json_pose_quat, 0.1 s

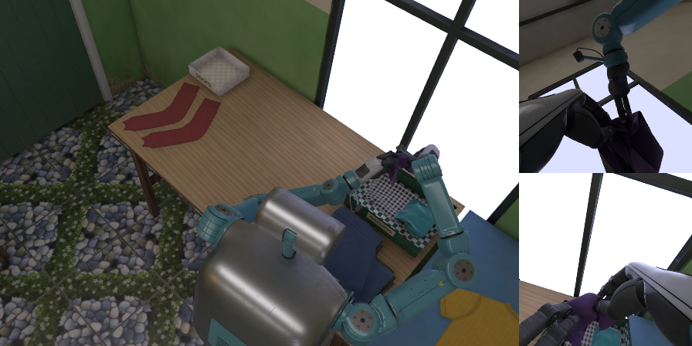R 660 -117 353, 23 39 -89, 95 -30 11, 0, tips 17 39 124, 22 55 125, 5 55 125. L 621 -70 338, 87 -45 -21, -19 10 -98, 0, tips 16 -43 122, 20 -57 124, 4 -58 124. Base. Camera -381 -228 1538, 48 33 -82, 60 -80 3
{"right": {"position": [0.660, -0.117, 0.353], "rotation": [0.091, -0.778, -0.584, -0.213], "gripper": 0.000, "thumb": [0.017, 0.039, 0.124], "index": [0.022, 0.055, 0.125], "middle": [0.005, 0.055, 0.125]}, "left": {"position": [0.621, -0.070, 0.338], "rotation": [0.324, -0.404, 0.666, -0.537], "gripper": 0.000, "thumb": [0.016, -0.043, 0.122], "index": [0.020, -0.057, 0.124], "middle": [0.004, -0.058, 0.124]}, "base": [0.000, 0.000, 0.000]}

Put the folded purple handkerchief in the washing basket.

{"right": {"gripper": 0.006, "thumb": [0.016, 0.034, 0.125], "index": [0.021, 0.059, 0.125], "middle": [0.005, 0.059, 0.126]}, "left": {"thumb": [0.017, -0.055, 0.118], "index": [0.020, -0.046, 0.120], "middle": [0.004, -0.054, 0.122]}}
